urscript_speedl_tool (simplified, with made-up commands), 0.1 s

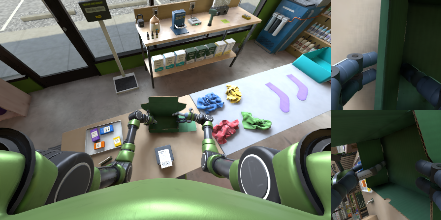R 86 824 403, -84 50 20, 49 86 -10, 72, tips 0 -46 145, 12 43 147, -12 44 147. L -127 909 387, 2 98 19, 100 -2 1, 26, tips 0 26 146, 12 -17 147, -12 -17 147. Base. Head 0 60. Camera 1735, 0 87 50, 100 0 0

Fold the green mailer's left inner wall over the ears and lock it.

right: speedl(in_tool([0.000, 0.000, 0.000, 0.00, 0.00, 0.00]), a=5)
right: rq_move(64)
right: set_thumb([0.000, 0.000, 0.000])
right: set_index([0.000, 0.000, 0.000])
right: set_middle([0.000, 0.000, 0.000])
left: speedl(in_tool([0.000, -0.013, -0.003, 0.00, 0.00, 0.00]), a=5)
left: rq_move(220)
left: set_thumb([0.000, -0.079, -0.028])
left: set_index([0.000, 0.014, -0.023])
left: set_middle([0.000, 0.048, -0.020])
set_base([0.000, 0.000, 0.00])
set_head([0.00, 0.00])
